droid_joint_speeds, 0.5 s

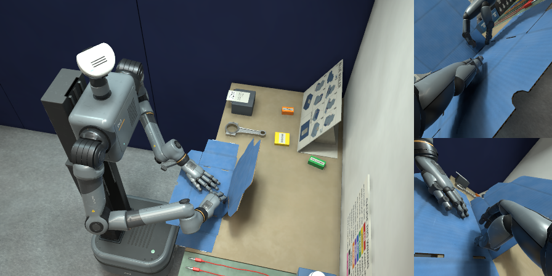R joints -1 25 -16 106 78 -53 -61, 497 -85 836, 21 45 -87, 36 79 50, 31, tips 17 23 123, 26 71 125, 6 71 125, -15 71 121. L joints -13 29 -54 109 -34 -40 56, 389 31 766, 22 -8 -97, -91 35 -24, 28, tips 58 -103 74, 33 -143 96, 6 -153 101, -22 -145 97. Torso joints 707. Base. Camera 709 -998 2406, -16 62 -77, 97 23 -2

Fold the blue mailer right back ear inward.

[-0.09, 0.24, 0.40, -0.06, 0.46, -0.28, -0.26, 0.67, 0.000, 0.000, 0.000, 0.000, 0.000, 0.000, 0.000, 0.000, 0.000, 0.000, 0.000, 0.000, 0.00, 0.00, 0.00, 0.00, 0.00, 0.00, 0.00, 0.86, 0.000, 0.000, 0.000, 0.000, 0.000, 0.000, 0.000, 0.001, 0.003, 0.000, 0.000, 0.000, 0.000, 0.000, 0.000, 0.000]
